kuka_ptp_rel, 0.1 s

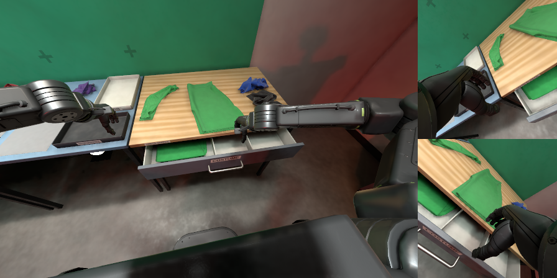R joints 99 61 -115 126 45 -61 79, 482 -210 271, 0 0 -100, 100 2 0, 65, tips 13 0 104, 18 78 105, 3 78 105, -11 79 103, -24 79 90. L joints 130 59 -134 120 66 -57 72, 518 258 366, 0 0 -100, -100 -9 0, 45, tips 12 -11 105, 18 -68 105, 3 -68 105, -11 -69 102, -23 -71 92. Torso joints 692. Base. Head -10 52. Camera 128 -13 725, 61 -11 -79, -17 -98 0

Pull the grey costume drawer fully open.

R: PTP_REL {A1 -2.39, A2 -1.15, A3 -0.77, A4 -1.31, A5 -3.01, A6 0.85, A7 2.18}
L: PTP_REL {A1 -0.14, A2 -0.01, A3 -0.05, A4 0.02, A5 -0.21, A6 0.08, A7 0.15}
L: GRIP(44.9)
SET_torso({t1 1.1})
